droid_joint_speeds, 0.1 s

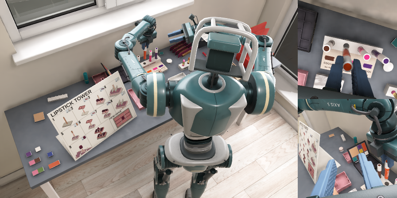R joints 89 21 -98 73 -15 44 -84, 526 98 346, -10 95 -29, 99 10 0, 38. L joints 86 26 -95 55 -97 78 -117, 633 233 187, 13 8 -99, 52 -85 0, 16. Torso joints 482. Base. Camera -661 284 1366, 60 -4 -80, -3 -100 2

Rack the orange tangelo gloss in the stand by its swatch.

[0.00, -0.01, 0.00, 0.00, 0.00, -0.01, 0.01, 0.65, -0.14, -0.07, -0.02, -0.16, -0.03, -0.14, -0.05, 1.00, 0.000, 0.000, 0.000, 0.00]
